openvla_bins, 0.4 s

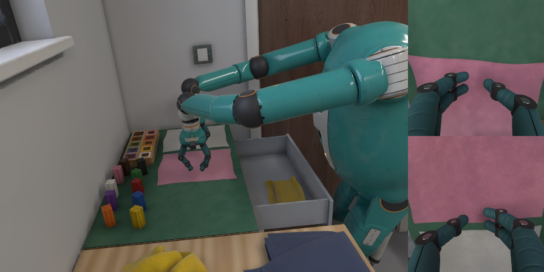R -30 33 1324, 8 91 41, -100 8 2, 23, tips 0 -21 146, 12 20 147, -12 20 146. L -27 106 1161, 10 91 41, -99 10 3, 23, tips 0 21 146, 12 -20 147, -12 -20 147. Base. Camera 1415, -10 -91 -41

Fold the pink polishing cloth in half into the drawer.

127 142 135 129 129 128 48 128 128 128 128 128 128 128 128 128 126 142 135 128 129 127 47 128 128 128 128 128 128 128 128 128 128 128 128
